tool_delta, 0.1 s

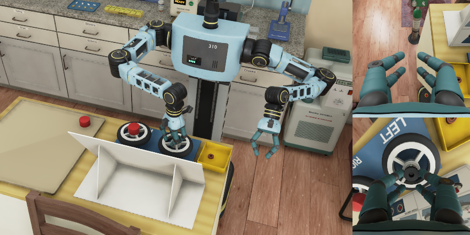R 27 1007 1064, 0 100 0, 64 0 -77, 25, tips 19 -20 132, 19 21 132, -19 18 131, -19 -20 131. L 358 971 961, -21 76 -61, -95 0 32, 24, tips 19 20 130, 19 -21 131, -19 -20 131, -19 20 131. Base. Camera 1112, 3 64 76, 100 -4 0

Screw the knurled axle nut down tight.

R501497501500500520497t500504498i500494498m500494499r500507499 L500500500500500500501i500499500m500500500r500501500 B500500500
